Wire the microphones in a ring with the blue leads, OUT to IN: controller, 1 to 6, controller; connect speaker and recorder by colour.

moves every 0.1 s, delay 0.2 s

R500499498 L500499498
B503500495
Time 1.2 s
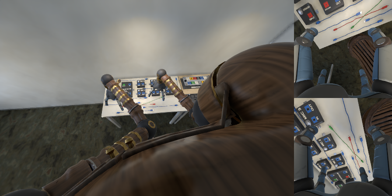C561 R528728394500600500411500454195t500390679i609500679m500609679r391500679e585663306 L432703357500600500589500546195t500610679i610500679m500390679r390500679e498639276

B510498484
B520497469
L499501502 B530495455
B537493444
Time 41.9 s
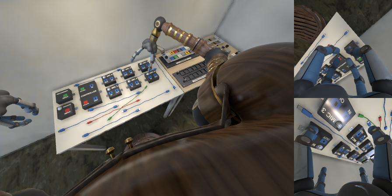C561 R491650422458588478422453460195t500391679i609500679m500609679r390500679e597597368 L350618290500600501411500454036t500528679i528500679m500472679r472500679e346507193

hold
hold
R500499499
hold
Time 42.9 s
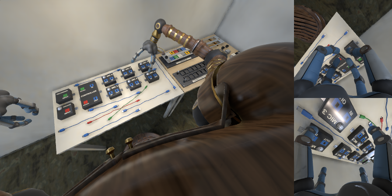C561 R491652422459588478422453459195t500391679i609500679m500609679r390500679e597599368 L351618290500600500411500454036t500528679i528500679m500472679r472500679e346507193

R501505500
R500512499e497504500
R500522499e497508498
R501528499e496512497
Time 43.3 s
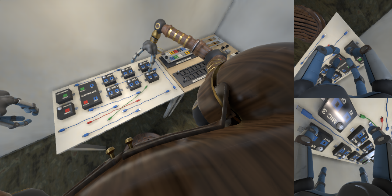C561 R491653423459588478422453459195t500391679i609500679m500609679r390500679e597599368 L350618290500600500411500454036t500528679i528500679m500472679r472500679e346507193

R500528499
R500523499501501500500
R501517499 L500499499
R503511501
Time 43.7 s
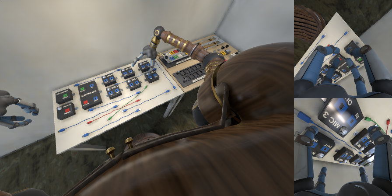C561 R491664422458588478422453459195t500391679i609500679m500609679r390500679e596604366 L350618290500600500411500454036t500528679i528500679m500472679r472500679e346507193

R506506504
R510503507
R513501511
R515500512e499495503
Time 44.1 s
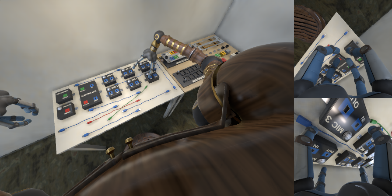C561 R492670423458588478421453460195t500391679i609500679m500609679r390500679e596607365 L350618290500600500411500454036t500528679i528500679m500472679r472500679e346507193

R515500512t500497499e499495503
R515500512e499496503
R512500509t500496498
R508500506
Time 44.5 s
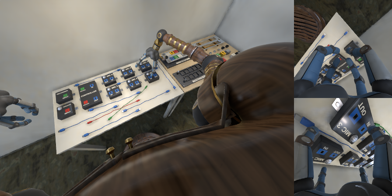C561 R498670429458588478421453460195t500393680i609500679m500609679r390500679e596606365 L350618290500600501411500454036t500528679i528500679m500472679r472500679e346507193

Rt500496498
R502500500t500496499
Rt500496499
hold
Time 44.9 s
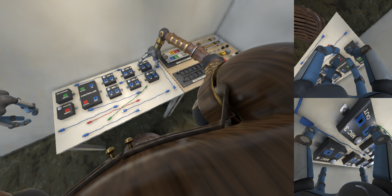C561 R501670432458588479421453460195t500391679i609500679m500609679r390500679e597604366 L350618290500600500411500454036t500528679i528500679m500472679r472500679e346507193

hold
R501494499 L502507500498497503500e493507510
R501487499 L503516500496493507500e487514518
R501477498t500501500 L504527501495488512500e481524529
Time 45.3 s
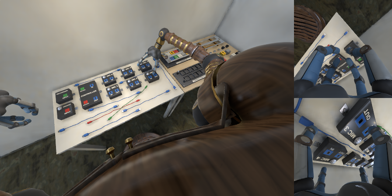C561 R501670432459589479421454460195t500390679i609500679m500609679r390500679e597604366 L350618290500600500411500454036t500528679i528500679m500472679r472500679e346507193

R501468496t500505501i498500500m500498500r502500500 L506537501494483517500e475536540
R500463493t500510501i492500500m500492500r508500500 L507542501495481520500e476541552
R498463488499501500500t500513501i488500500m500488500r511500500 L508544502496481521500e483533565
R491470478498503499500t500511500i489500500m500489500r510500499 L508545502497481523500
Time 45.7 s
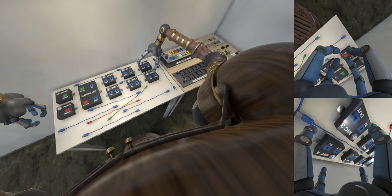C561 R501661431458588479421453460195t500390678i609500679m500609679r391500679e599600366 L351629290484598491422482440036t500528679i528500679m500472679r472500679e338518203

R484478467497505498500t500508499i489500499m500489499r510500499 L509546502498481524500
R475487457496507497500t500505500i489500500m500489500r510500500e502498500 L509546502499481524500
R469492450496509496500t500505500i489500500m500489500r511500500e499499501 L508546502500483525500
R467494446495510495500t500506500i488500500m500488500r512500500e496501502 L507540501501487522500
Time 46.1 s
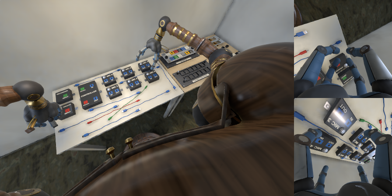C561 R499649424459589479419454463174t500403679i596500679m500596679r403500679e603596366 L353647290460589480449460424036t500528679i528500679m500472679r472500679e333533233

R466494445495510496500t500508500i488500500m500488500r511500500e491501505 L506529500502491516500
R466494445496510496500t500508500i488500500m500488500r512500500e488501507 L504516499501495509500
R466495444496510496500t500509500i488500500m500488500r512500500e483501509 L502506498500498504500
R465495445495510496500t500509500i488500500m500488500r512500500e478500512
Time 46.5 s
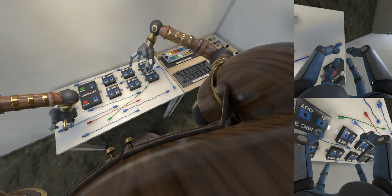C561 R484645399463591480411459480149t500412679i580500679m500580679r418500679e602595365 L355666291438571468485449415036t500528679i528500679m500472679r472500679e336553259

R466494446495510496500t500509500i488500500m500488500r512500500e473499514
R466495446496510496500t500509500i488500500m500488500r512500500e470501514
R466495446496510496500t500509500i488500500m500488500r512500500e466499515
R466495445496510496500t500511500i488500500m500488500r512500500e461498516
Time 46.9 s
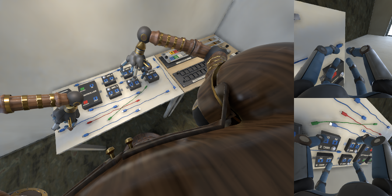C561 R469643376466592480406465498124t500423679i566500679m500566679r432500679e594595371 L356667291436569467489449415036t500528679i528500679m500472679r472500679e337555262

R466494446497510496500t500512500i488500500m500488500r512500500e456498516
R470496452497509497500t500512500i488500500m500488500r512500500e458501512
R476499461497507498500t500512500i488500500m500488500r513500500e464502508
R485503474498505499500t500512500i487500500m500487500r513500500
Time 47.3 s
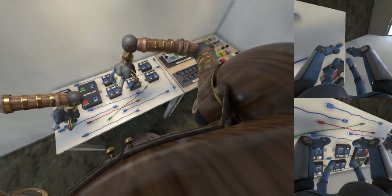C561 R454641352470593481405472514097t500436679i552500679m500552679r446500679e577593378 L356667291436569467489448415036t500528679i528500679m500472679r472500679e337555262

R494506486t500513500i487500500m500487500r513500500 L501499500
R499509495499500500500t500513500i487500500m500487500r513500500
R501511499t500513500i494500500m500494500r508500500
R501511500t500513499i494500499m500494499r506500499
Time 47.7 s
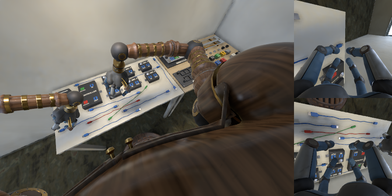C561 R447643340471594482406475523066t500451679i538500679m500538679r461500679e566594380 L356667291436569467489449415036t500528679i528500679m500472679r472500679e338555262

R501510500t500512499r504500499
R501510499t500509496i483500493m500483493r516500493
R501511499t500501500i499500500m500499500r502500500
R501511499t500501500i499500499m500499499r501500499
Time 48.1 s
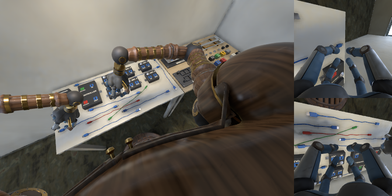C561 R446647340471594481406476523042t500468678i529500679m500529679r470500679e566597379 L356667291436569467489449415036t500528679i528500679m500472679r472500679e337555262

R501510500t500513495i485500492m500485492r515500492
R501509500t500500501i504500502m500504502r497500502
R501507499t500501499i497500499m500497499r503500499
R501504499t500494504i512500506m500512506r488500506
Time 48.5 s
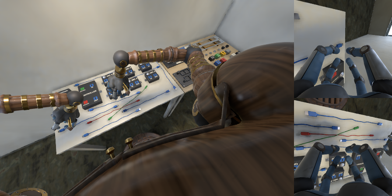C561 R446653340471594481406475522028t500474677i521500676m500521676r478500675e567600378 L356667291436569467489449415036t500528679i528500679m500472679r472500679e337555262

R501502500i507500503m500507503
hold
hold
L500500499
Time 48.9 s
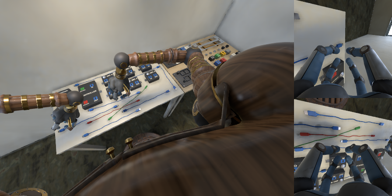C561 R446655340471594481406476522030t500473678i523500677m500523677r477500677e567602377 L356667291436569467489449415036t500528679i528500679m500472679r472500679e337555262

L497503497
L493508495
L487516492501499500500
L483522490
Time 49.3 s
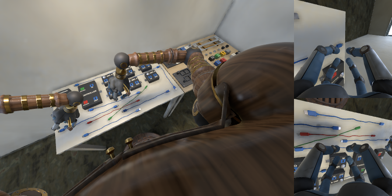C561 R446655340471594481406475523035t500472679i527500679m500527679r472500679e567602377 L355668291436569467489449415036t500528679i528500679m500472679r472500679e337555261

L482523489
L483522490e497510493
L488517492e498508496
L493510495t500497500i497500500m500503500r503500500e499506498
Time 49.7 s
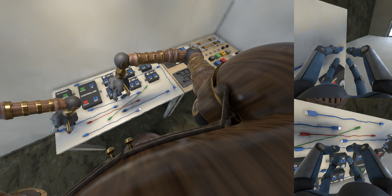C561 R446655340471594481406475522036t500472679i527500679m500527679r472500679e568602377 L349676288436569466490449415036t500528679i528500679m500472679r472500679e335560257

R501500499 L498505497t500491500i491500500m500509500r509500500
L500502499t500495499i496500499m500504499r504500499
L500501500t500495498i494500497m500506497r507500497
L500501500t500497497i493499496m501507496r506500496
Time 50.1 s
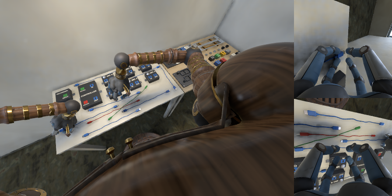C561 R446655340471594481406476523036t500472679i527500679m500527679r472500679e568602377 L344683285436569466490449415033t500526679i526500679m500474679r473500679e335563255

L501501499t500496498i493499497m501507497r506500497
Lt500498499
L501500499r502500500
hold
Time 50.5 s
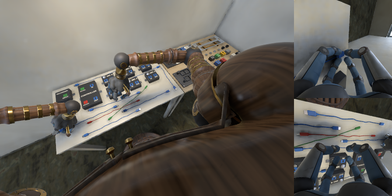C561 R446655340471594481406476522036t500472679i527500679m500527679r472500679e567602377 L344684285436570467489449414019t500519676i520502677m498480677r483500676e335563255

L501496500
L501493500501500499500
L501489500503500495500
R500499499501500499500 L502487500505500491500
